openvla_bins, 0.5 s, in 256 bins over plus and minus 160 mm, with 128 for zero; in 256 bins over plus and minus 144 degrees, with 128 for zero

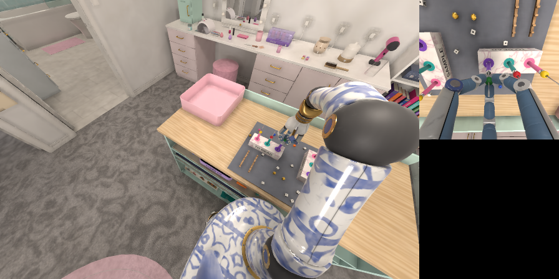R 370 -2 680, 0 55 84, -43 -76 50, 11, tips 0 -14 147, 12 7 147, -11 7 147. Base. Camera 716, 0 -56 -83

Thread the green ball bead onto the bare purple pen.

129 136 140 128 128 128 0 128 128 128 128 128 128 128 128 127 128 128 128
